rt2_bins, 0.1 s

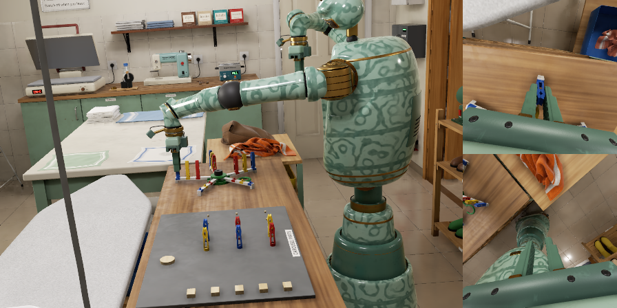R 299 -159 329, 0 0 -100, 0 -100 0, 21. L 629 267 60, 0 1 -100, 36 -93 -1, 12. Base. Camera -371 1798 598, 44 -86 -27, -90 -44 -7

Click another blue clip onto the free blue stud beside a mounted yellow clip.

0 128 128 128 128 128 128 206 128 128 127 128 128 128 254 128 128 128
